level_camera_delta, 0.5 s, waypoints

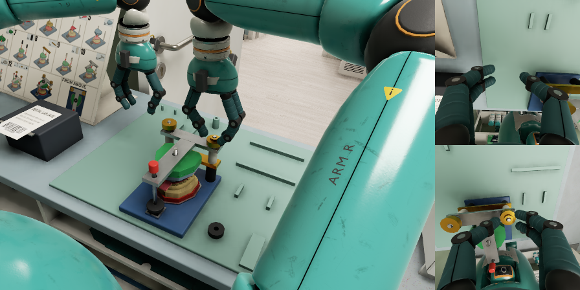R 20 327 479, 9 99 -4, 90 -10 -42, 24, tips 0 -21 144, 12 20 146, -12 21 146. L -146 356 613, 0 100 0, 91 0 -41, 41, tips 0 30 146, 12 -29 146, -12 -29 147. Base. Camera 467, 5 60 80, 100 -8 0

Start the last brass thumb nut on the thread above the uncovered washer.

R501500496498384503508t500496501i500504501m500502500 L500500500500500500501t500501500i500500501m500500500 B500500500
